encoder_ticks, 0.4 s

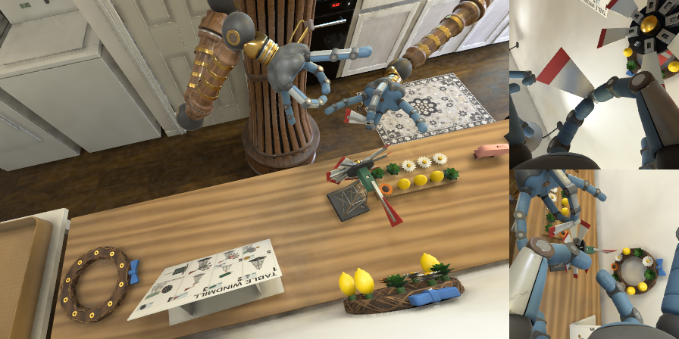R joints 41 54 -46 136 68 -87 97, 614 -40 1266, 50 71 -49, 84 -53 11, 17, tips 0 -19 163, 146 0 158, 0 18 163, -146 0 157. L joints 68 92 -119 134 115 34 -56, 650 102 1156, 69 -72 7, 24 14 -96, 7, tips 0 13 164, 138 0 163, 0 -14 164, -139 0 162. Torso joints 331. Base. Camera 1043 -287 1754, -47 2 -88, 20 97 -9
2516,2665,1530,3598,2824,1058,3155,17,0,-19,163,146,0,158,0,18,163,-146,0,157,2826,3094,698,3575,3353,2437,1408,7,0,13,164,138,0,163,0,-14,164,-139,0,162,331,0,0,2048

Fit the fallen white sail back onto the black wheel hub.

2516,2664,1530,3598,2824,1058,3155,18,0,-19,163,146,0,158,0,18,162,-146,0,157,2798,3064,687,3616,3539,2539,1384,0,0,6,159,138,0,162,0,-4,157,-139,0,162,331,0,0,2048
